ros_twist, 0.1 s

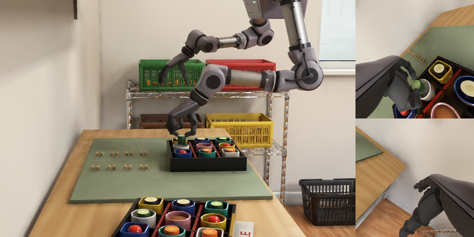R 340 -380 190, 0 0 -100, 100 0 0, 96, tips 15 -12 123, 26 105 124, 5 106 125, -16 106 122, -40 102 103. L 363 275 94, 0 0 -100, -97 26 0, 12, tips 15 -26 109, 22 -62 110, 5 -45 63, -12 -43 56, -28 -40 51. Base. Camera 490 1859 478, -7 -98 -20, -100 7 0

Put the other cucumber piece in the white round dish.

right_twist: {linear: {x: 0.000, y: 0.000, z: 0.000}, angular: {x: 0.00, y: 0.00, z: 0.00}}
right_gripper: {position: 0.096}
right_thumb: {thumb_x: 0.000, thumb_y: 0.000, thumb_z: 0.000}
right_index: {index_x: 0.000, index_y: 0.000, index_z: 0.000}
right_middle: {middle_x: 0.000, middle_y: 0.000, middle_z: 0.000}
right_ring: {ring_x: 0.000, ring_y: 0.000, ring_z: 0.000}
right_little: {little_x: 0.000, little_y: 0.000, little_z: 0.000}
left_twist: {linear: {x: 0.000, y: 0.001, z: -0.080}, angular: {x: 0.00, y: 0.00, z: 0.00}}
left_gripper: {position: 0.000}
left_thumb: {thumb_x: 0.000, thumb_y: 0.000, thumb_z: 0.000}
left_index: {index_x: 0.000, index_y: 0.000, index_z: 0.000}
left_middle: {middle_x: 0.000, middle_y: 0.000, middle_z: 0.000}
left_ring: {ring_x: 0.000, ring_y: 0.000, ring_z: 0.000}
left_little: {little_x: 0.000, little_y: 0.000, little_z: 0.000}
cmd_vel: {linear: {x: 0.000, y: 0.000}, angular: {z: 0.00}}
